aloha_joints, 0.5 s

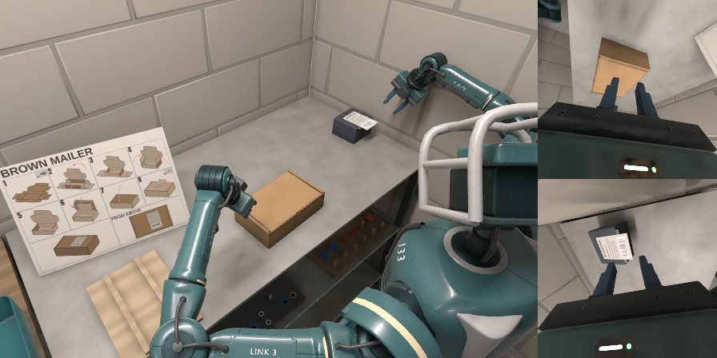R joints 133 71 -123 72 -78 74 -94, 530 -541 180, 46 2 -89, -88 -4 -47, 40. L joints 98 53 -76 102 -76 78 -26, 494 166 178, 25 -45 -86, 96 26 14, 30. Torso joints 312. Base. Camera -18 516 825, 56 -49 -67, -66 -75 0
[1.702, 0.931, -1.324, 1.785, -1.323, 1.367, -0.448, 0.27, 2.330, 1.244, -2.148, 1.265, -1.364, 1.299, -1.645, 0.37, 0.312, 0.000, 0.000, 0.000]

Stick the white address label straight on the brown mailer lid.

[1.701, 0.931, -1.324, 1.784, -1.322, 1.366, -0.448, 0.27, 2.286, 1.498, -2.147, 1.551, -1.519, 0.935, -1.579, 0.37, 0.312, 0.000, 0.000, 0.000]
